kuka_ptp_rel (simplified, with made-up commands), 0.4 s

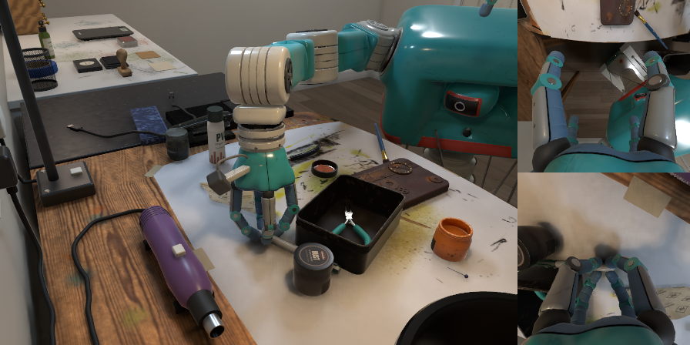R joints 102 45 -63 24 -93 92 -23, 705 -378 14, 14 9 -99, -90 -41 -17, 12, tips 0 -13 122, 12 0 122, 0 13 122, -14 0 122. L joints 147 23 -77 52 -52 112 -20, 417 -39 277, 0 0 -100, 0 -100 0, 126, tips 0 73 123, 73 0 123, 0 -73 123, -73 0 123. Torso joints 167. Camera 1125 -276 369, -83 -22 -52, -26 96 1

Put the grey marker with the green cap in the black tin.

R: PTP_REL {A1 -1.14, A2 2.82, A3 0.34, A4 3.16, A5 0.40, A6 0.24, A7 0.19}
R: GRIP(0.0)
L: PTP_REL {A1 0.05, A2 -0.11, A3 -0.01, A4 -0.11, A5 0.00, A6 0.03, A7 0.00}
